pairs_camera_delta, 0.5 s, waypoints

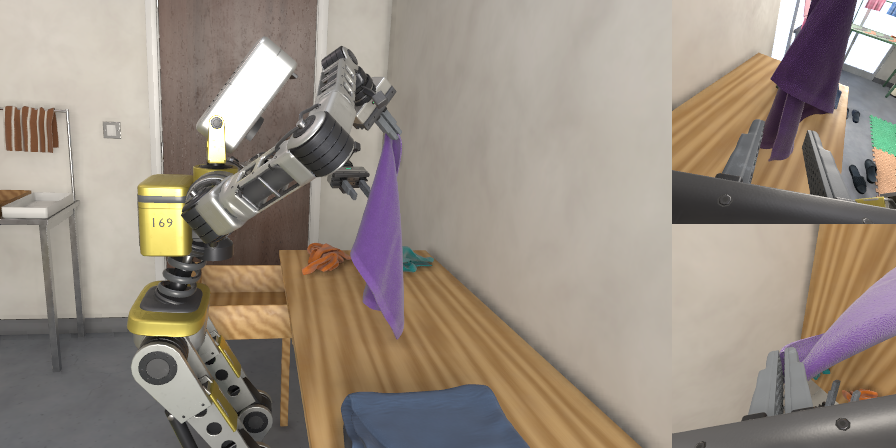R 133 -209 1157, 60 55 58, -57 80 -17, 4. L 71 -81 1405, 37 57 -74, -91 5 -42, 38. Base. Camera 1363, 5 -97 -24

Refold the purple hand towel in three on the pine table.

R: position x=+12 y=+2 z=-4 rotation rx=+0.9 ry=-16.3 rz=-4.0 grip=-1 | L: position x=+4 y=+8 z=-8 rotation rx=-2.3 ry=+4.0 rz=+0.1
